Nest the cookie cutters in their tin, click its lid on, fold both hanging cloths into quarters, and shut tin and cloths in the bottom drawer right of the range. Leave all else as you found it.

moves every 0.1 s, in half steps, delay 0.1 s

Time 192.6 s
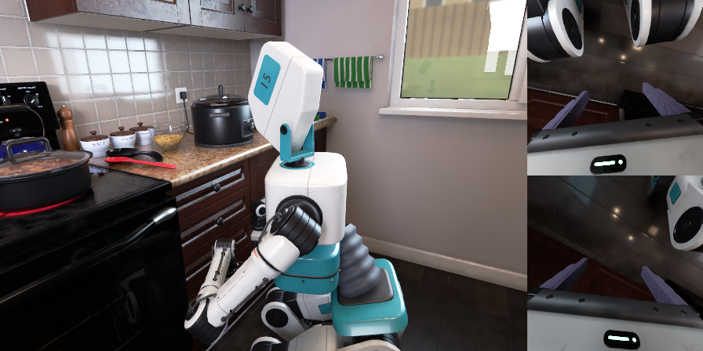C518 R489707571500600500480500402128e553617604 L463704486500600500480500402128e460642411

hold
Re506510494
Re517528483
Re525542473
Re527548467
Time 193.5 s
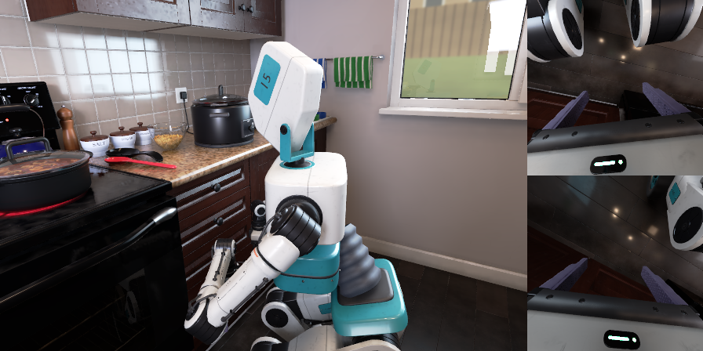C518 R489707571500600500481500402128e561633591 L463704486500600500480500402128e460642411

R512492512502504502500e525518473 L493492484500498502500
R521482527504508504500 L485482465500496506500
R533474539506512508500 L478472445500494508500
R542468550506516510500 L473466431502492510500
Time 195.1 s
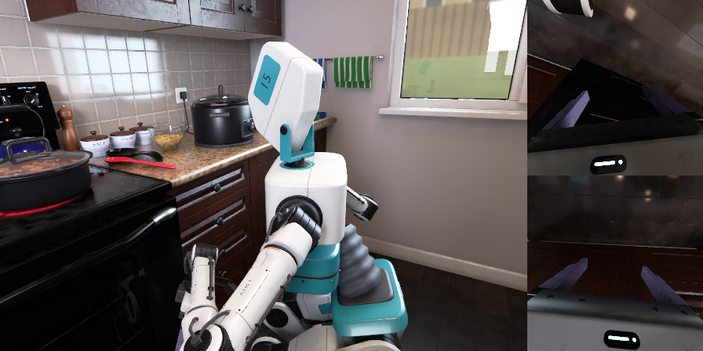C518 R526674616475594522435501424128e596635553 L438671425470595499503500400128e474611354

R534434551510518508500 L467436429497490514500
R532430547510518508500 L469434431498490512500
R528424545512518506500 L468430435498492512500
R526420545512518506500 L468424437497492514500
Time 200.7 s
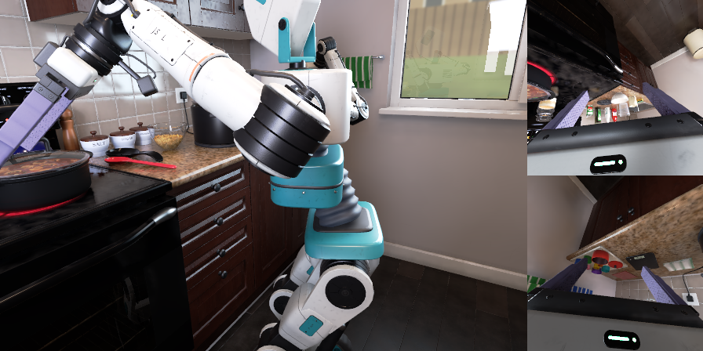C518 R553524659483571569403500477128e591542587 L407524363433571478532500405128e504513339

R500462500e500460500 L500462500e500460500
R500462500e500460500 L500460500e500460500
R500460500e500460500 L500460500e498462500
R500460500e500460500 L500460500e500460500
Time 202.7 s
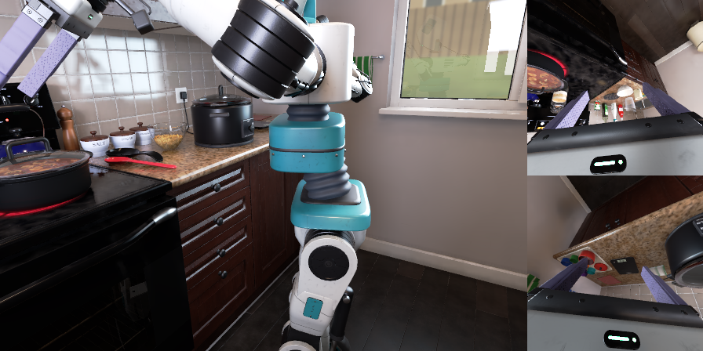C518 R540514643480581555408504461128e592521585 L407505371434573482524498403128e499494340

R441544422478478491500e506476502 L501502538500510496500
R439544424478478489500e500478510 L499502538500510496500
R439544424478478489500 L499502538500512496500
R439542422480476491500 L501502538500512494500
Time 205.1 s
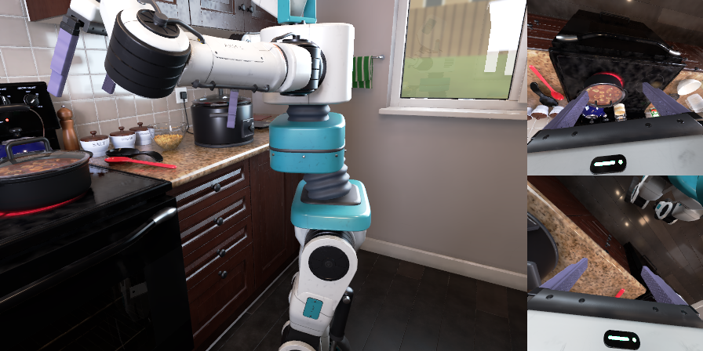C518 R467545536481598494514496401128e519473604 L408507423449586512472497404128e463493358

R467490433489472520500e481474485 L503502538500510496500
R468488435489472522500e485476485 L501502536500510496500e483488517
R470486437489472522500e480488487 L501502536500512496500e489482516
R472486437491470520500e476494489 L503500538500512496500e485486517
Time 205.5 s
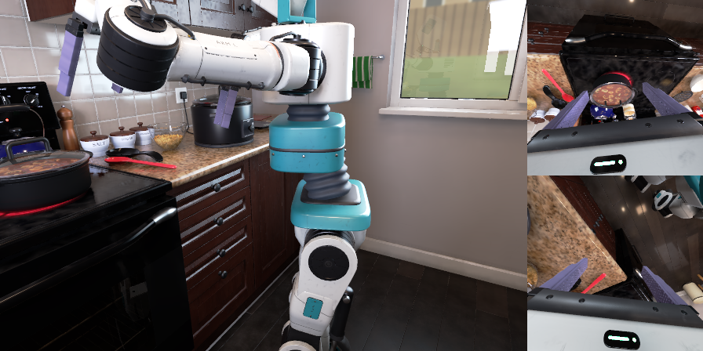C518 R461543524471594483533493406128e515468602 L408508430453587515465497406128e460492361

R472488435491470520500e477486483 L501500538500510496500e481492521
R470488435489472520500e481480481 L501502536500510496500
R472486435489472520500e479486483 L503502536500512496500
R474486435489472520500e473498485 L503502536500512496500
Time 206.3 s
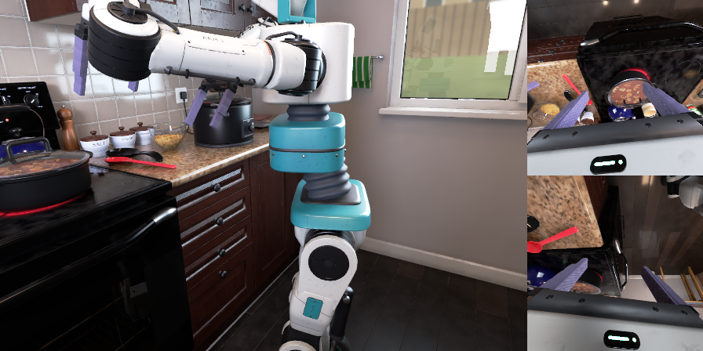C518 R449538495458579455572498430128e501465593 L409509447463590521450499414128e451489372

R493494474496490508500 L501500514
R494496488 L500500508502502500500
hold
R500500500
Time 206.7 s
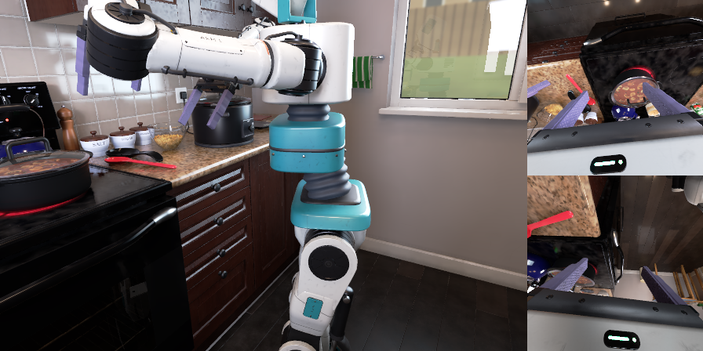C518 R448537491458577452575500434128e499465592 L409508449463590522448500415128e450489373

hold
hold
B500500497
B500500492
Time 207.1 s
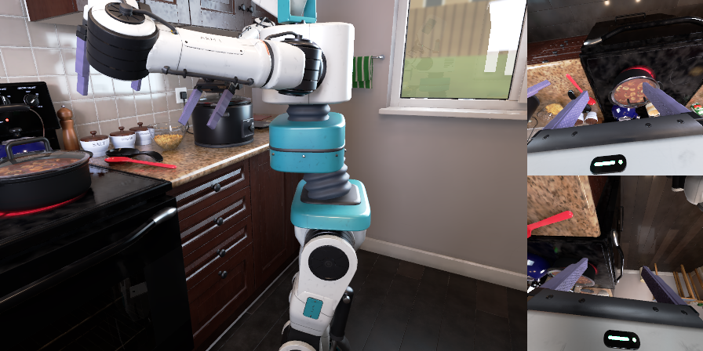C518 R448537491458577452574499433128e500465592 L409508449463590522448500415128e450489373

B500500486
B500500481
B500500475
R500500502 B500500470
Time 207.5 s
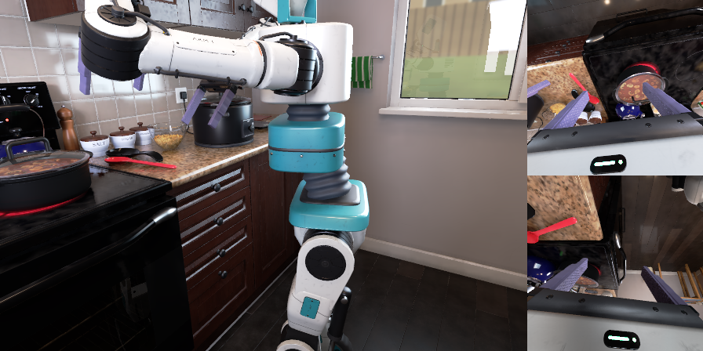C518 R449537496455577455570499429128e507465594 L408508457465590525443500418128e444489379

B500500465
L500500502 B500500460
B500500454
B500500450
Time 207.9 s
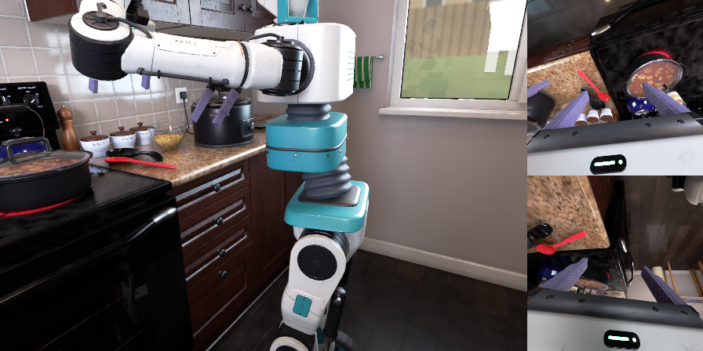C518 R452537506450577460563499422128e518465597 L407509471467590528435500424128e436489387

B500500446
B500500442
B500500438
L502500502 B500500434
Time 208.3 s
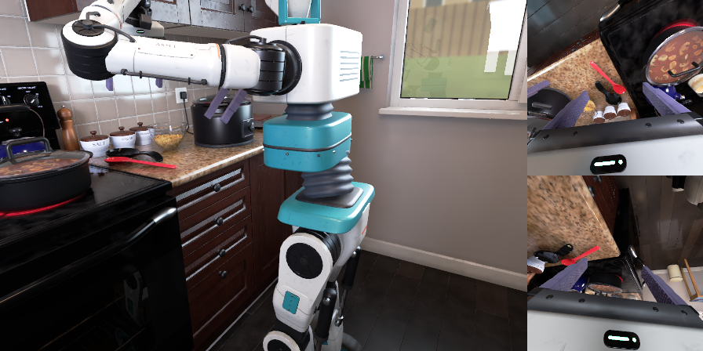C518 R460537522443577470546499411128e545465598 L409509497474590534421500439128e420489412

B500500430
L500500500500502500500 B500500427
L500498500 B500500425
B500500423
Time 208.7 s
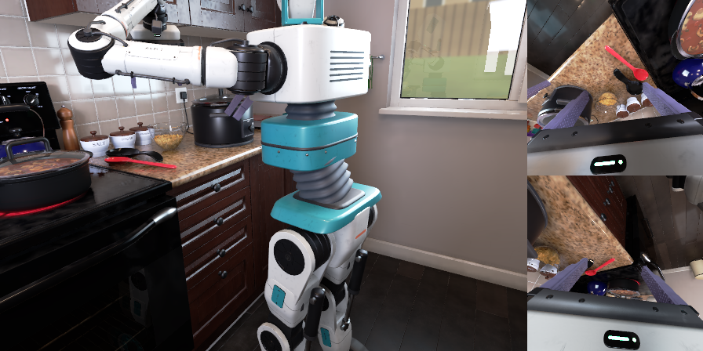C518 R474537539438577484525499403128e573465594 L418508526483590539409500459128e410489440

B500500421
R502500500 B500500420
B500500418
B500500417
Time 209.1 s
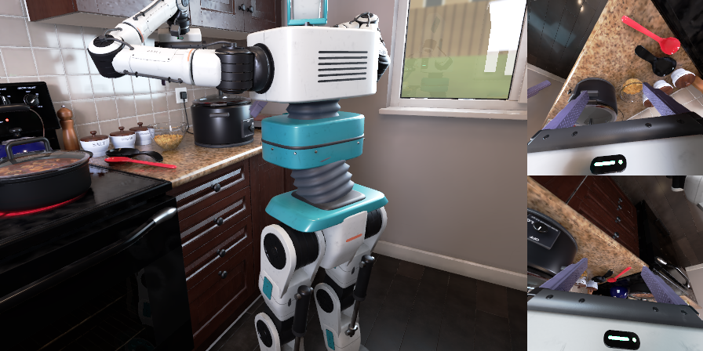C518 R492537553436577500500499400128e603465581 L435508554493590542401500483128e406489473

B500500417
B500500417
B500500417
B500500418
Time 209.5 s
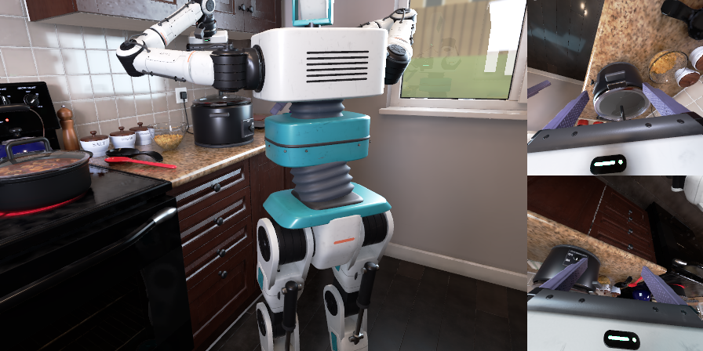C518 R512537561438577514477499403128e622465566 L456508575503590543400500506128e408489499

B500500419
B500500420
B500500422
B500500424
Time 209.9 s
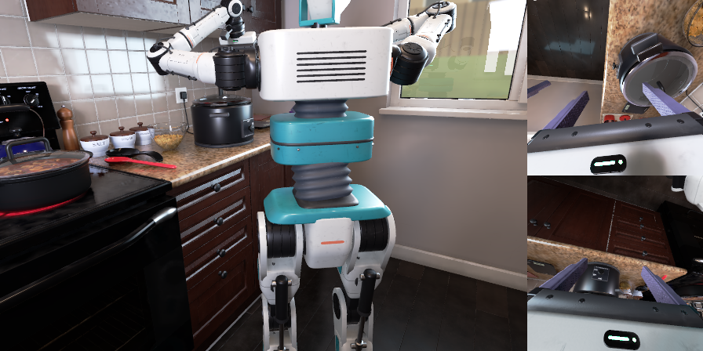C518 R538537565444577531451499413128e647465536 L488508594514590540406500534128e423489538

B500500427
B500500430
B500500433
B500500436
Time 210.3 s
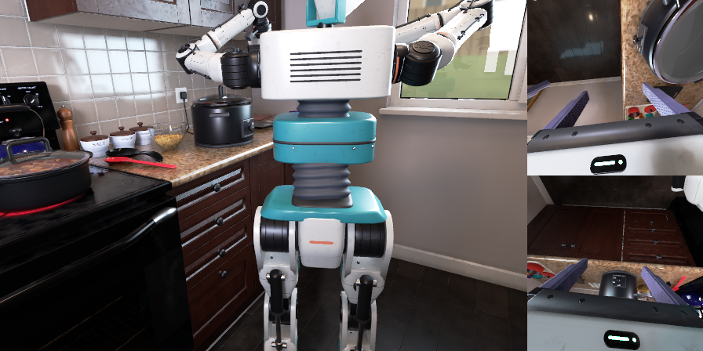C518 R556537563451577541435499424128e657465516 L513508602522590537414500551128e436489557

B500500440
B500500445
B500500449
L498500500 B500500453
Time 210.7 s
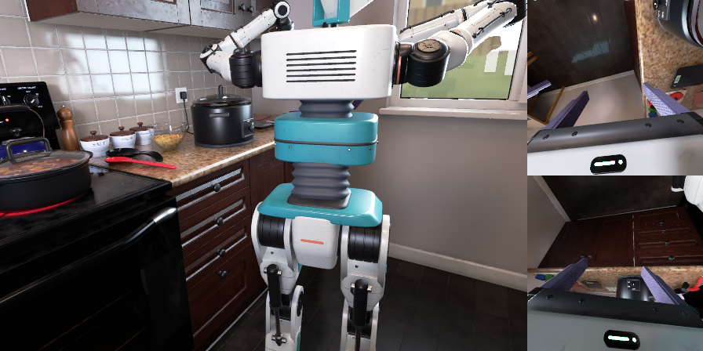C518 R574537558460577550421499439128e663465488 L539508604529590532426500567128e457489578

R500500502 B500500458
B500500463
B500500468
R498500500 B500500473
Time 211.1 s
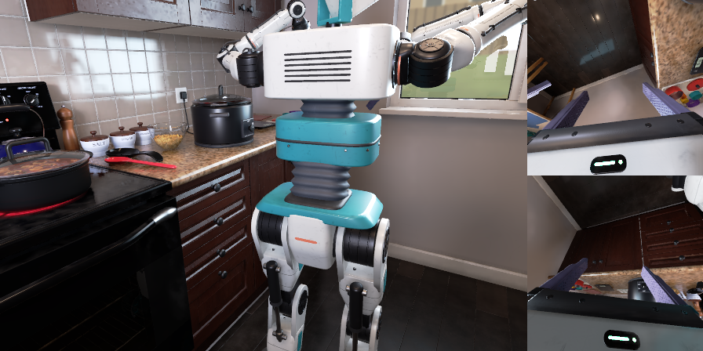C518 R583537554466577554415499448128e664465476 L553508603532590528434500575128e468489585

L498500500 B500500479
L498500500500498500500 B500500485
B500500490
hold
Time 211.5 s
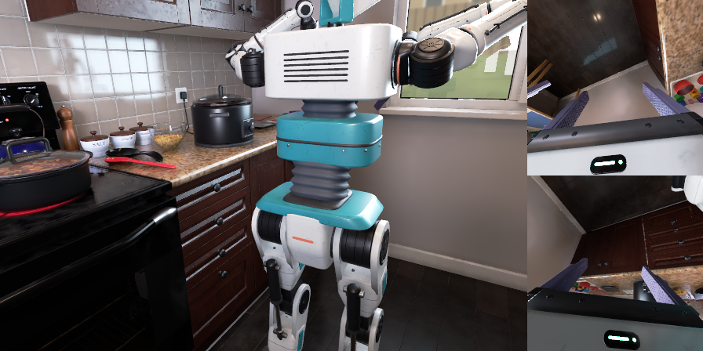C518 R587537551470577556412499453128e664465467 L561508602533590527438500578128e476489590

B505500499
B516500500
R500502504500498500500 B530500500
B542500500
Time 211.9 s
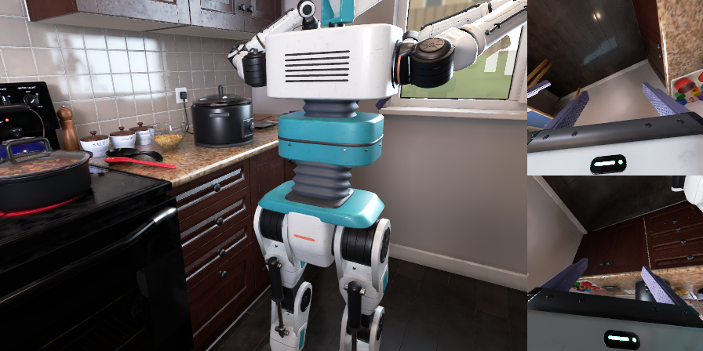C518 R591537556470577557412500453128e668465473 L565508607534590527438500579128e480489596

L502504506 B550500500
B556500500
B560500500
B561500500
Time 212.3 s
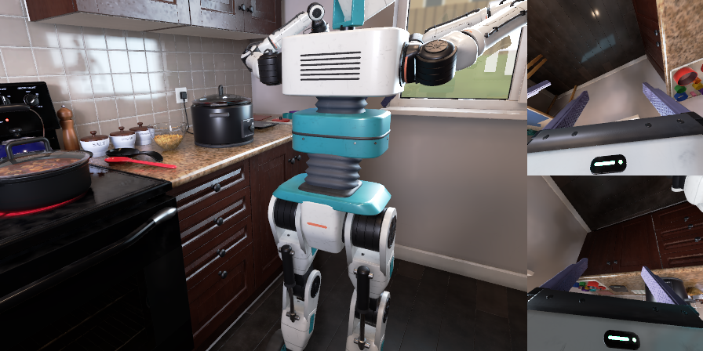C518 R604537578469577556412500453128e681465494 L578508628534590527438500579128e493489616

B558500500
R500500498 B552500500
B543500500
B533500500
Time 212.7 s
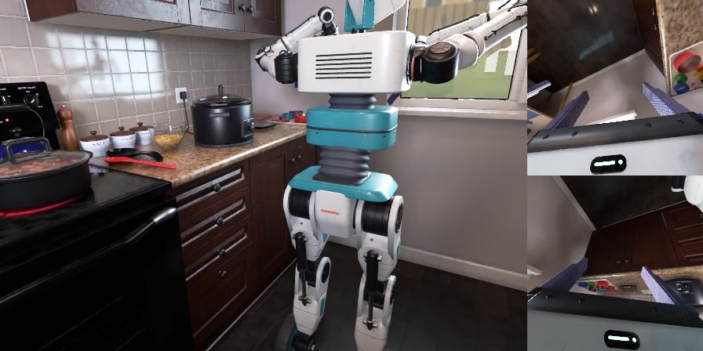C518 R617537598469577556412499452128e693465514 L591509649533591526438500578128e505489637

B520500500
B508500500
B505500502
L498498496 B511500507
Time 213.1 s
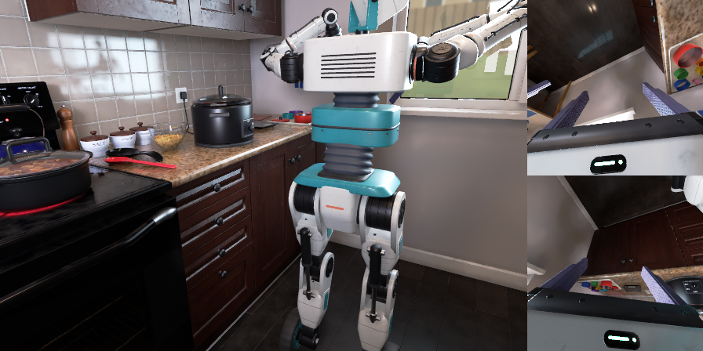C518 R619537603469577556412500452128e696465519 L593508654533590527438500578128e508489642

B521500514
B530500519
B539501524
R500500502 B546501528
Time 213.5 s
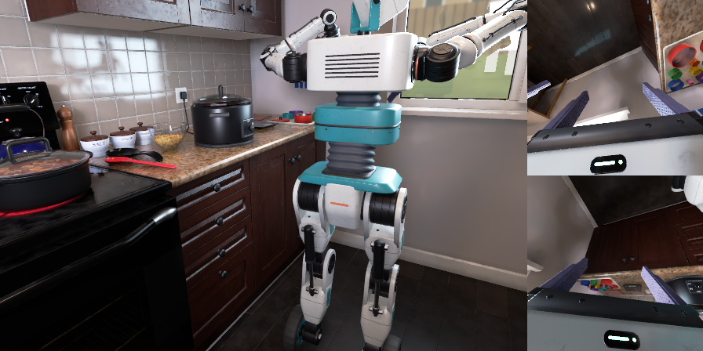C518 R621537616466577555415500447128e703465537 L592508665532590529434500575128e508489649

B551502532
L500502502 B556502535
B561502538
L498500502 B564502541
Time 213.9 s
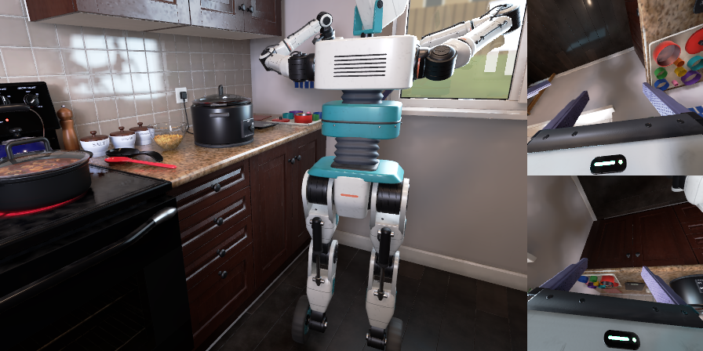C518 R623537643460577550421500439128e712465573 L589508689529590532426500567128e507489663

B566503542
B567503543
R498500500 B568503543
B567502542
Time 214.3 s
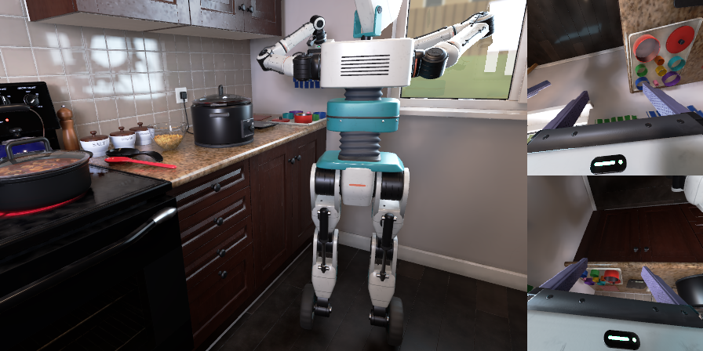C518 R621537672455577545429500430128e718465607 L582508713525590535419500558128e504489676

B564502540
B560502538
B556502536
B551502533
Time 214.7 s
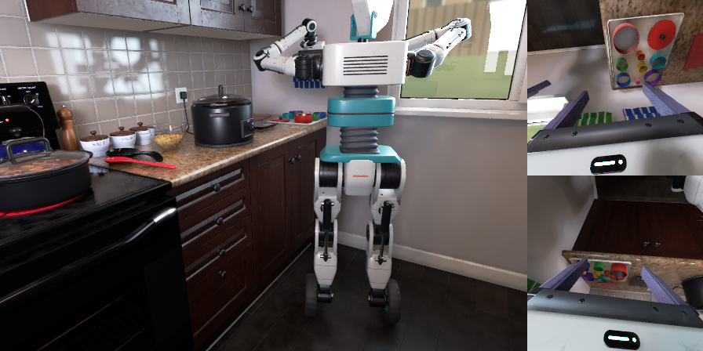C518 R616537702449577539438499421128e720465650 L572508738520590538412500548128e499489691

B545501529
B538501524
B530501519
B522500514
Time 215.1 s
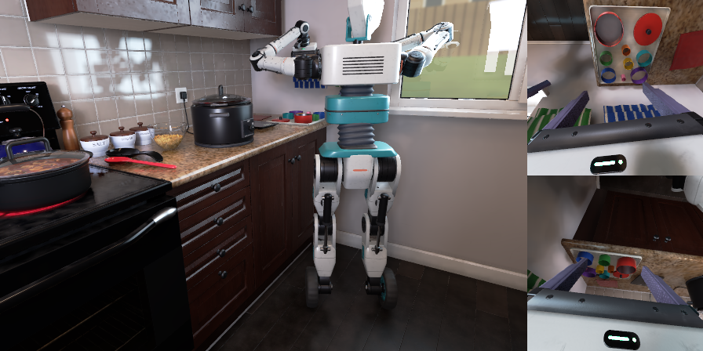C518 R610537722446577535445499416128e717465682 L563509754517590539408500540128e494489702

L502500498 B514500509
hold
R502498498
hold
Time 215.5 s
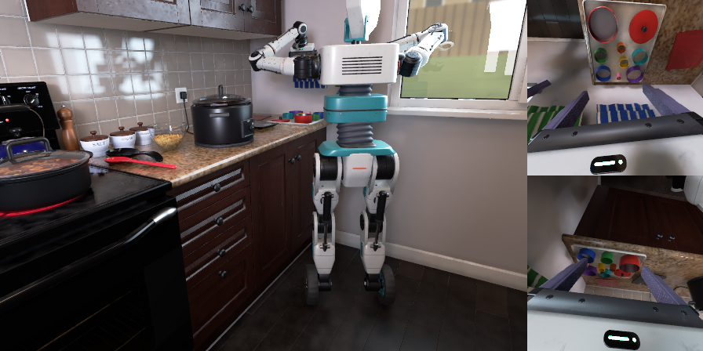C518 R608537727446577534447499415128e716465691 L560509758516590539407500538128e492489706

hold
R500502502 L500500502
hold
hold
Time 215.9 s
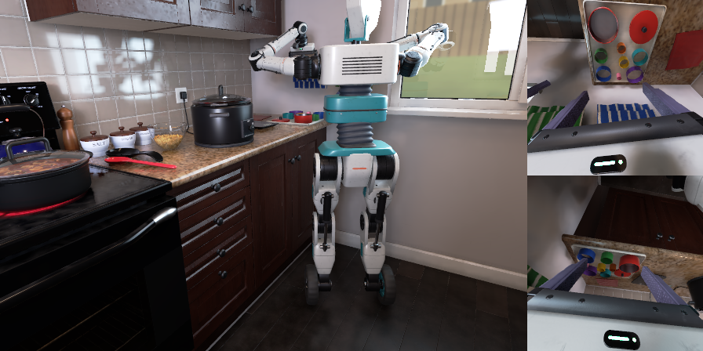C518 R608537727446577534447500415128e716465691 L560509758516590540407500538128e492489706

hold
hold
L495514514500502500480
L489530528498504502500
